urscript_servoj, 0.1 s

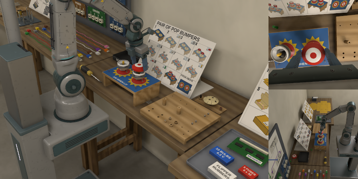R joints 14 -3 5 132 3 39 -11, 413 -50 142, 20 0 -98, -1 -100 0, 69. Torso joints 510. Base. Camera -474 -1009 821, 56 63 -53, 75 -66 1
servoj([0.2482, -0.0586, 0.0829, 2.3107, 0.0603, 0.6886, -0.1954])
rq_move(95)
set_torso([0.510])
set_base([0.000, 0.000, 0.0000])

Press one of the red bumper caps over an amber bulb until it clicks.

servoj([0.2482, -0.0600, 0.0826, 2.3102, 0.0611, 0.6900, -0.1955])
rq_move(118)
set_base([0.000, 0.000, 0.0002])
